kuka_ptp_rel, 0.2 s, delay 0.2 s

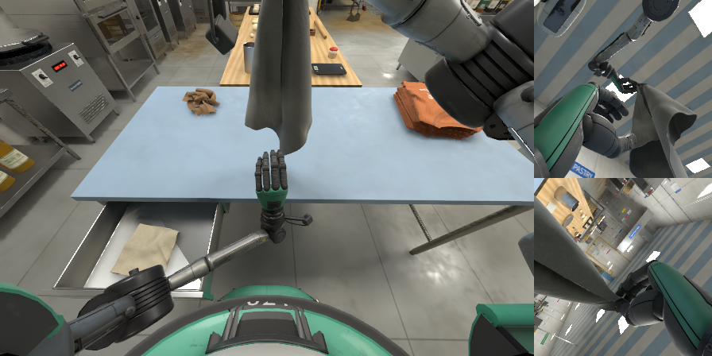R joints 101 11 -68 104 5 -106 -23, 526 -18 1364, 67 -74 3, 74 67 0, 0, tips 16 44 122, 21 58 125, 4 55 124, -13 53 122, -28 55 109. L joints 22 8 -64 73 -140 -94 123, 428 -25 1005, 86 6 50, 50 3 -87, 30, tips 15 -24 124, 21 -69 125, 4 -70 125, -13 -70 121, -27 -72 109. Torso joints 286. Base. Head 0 48. Camera 113 0 1333, 61 0 -80, 0 -100 0

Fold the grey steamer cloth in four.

L: GRIP(30.5)
